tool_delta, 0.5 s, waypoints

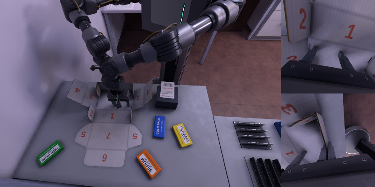R -210 653 514, 0 100 -1, 6 1 100, 3. L -145 687 397, 0 100 0, -100 0 5, 70. Base. Camera 701, -4 82 57, 100 5 0

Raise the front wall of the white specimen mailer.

R502500511498500501497 L517488441500499500482 B500500500
